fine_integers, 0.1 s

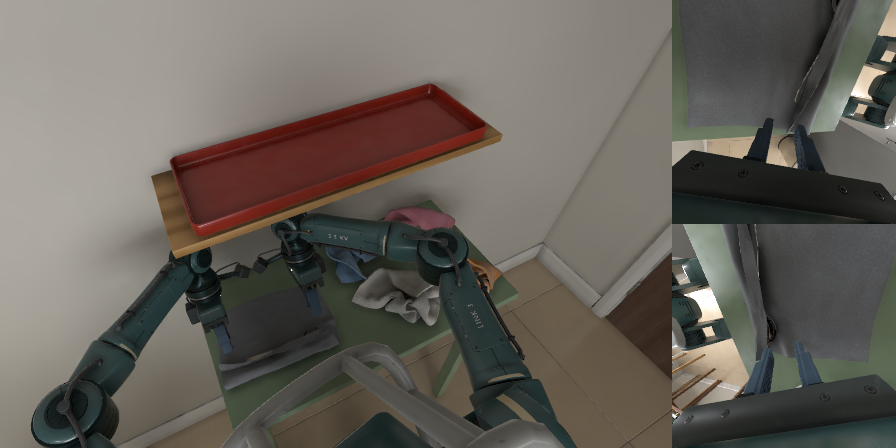R 483 -100 59, -42 0 -91, 91 1 -42, 30. L 490 100 50, -42 0 -91, -91 0 42, 30. Base. Camera 53 44 836, 60 -29 -75, -44 -90 -1
48273,-10025,5855,-19732,-19875,4374,2985,48979,10036,5044,19832,-19777,-4405,2991,0,0,0

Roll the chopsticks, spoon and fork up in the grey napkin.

47911,-9814,5961,-19871,-20011,4186,2985,48677,9898,5105,19984,-19909,-4241,2991,-19,-1,0
